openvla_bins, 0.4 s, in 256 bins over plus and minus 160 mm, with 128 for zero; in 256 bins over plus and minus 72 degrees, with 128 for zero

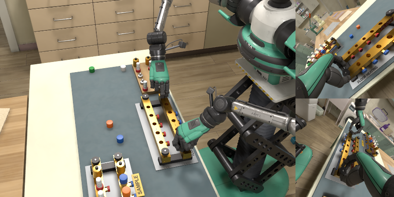R 63 -26 1373, 0 75 66, 10 66 -74, 19, tips 14 30 124, 23 66 125, 7 64 125, -10 40 60, -21 40 54. L 134 164 1151, 1 76 65, 100 -7 7, 19, tips 16 -30 125, 24 -63 125, 6 -64 126, -9 -40 59, -21 -41 53. Base. Camera 945, 0 -76 -65

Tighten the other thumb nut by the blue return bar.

128 128 128 128 169 164 12 129 130 128 128 126 127 128 127 127 128 129 126 128 129 127 128 128 128 128 170 163 10 127 128 128 128 128 128 128 128 128 127 127 126 128 128 127 128 128 128
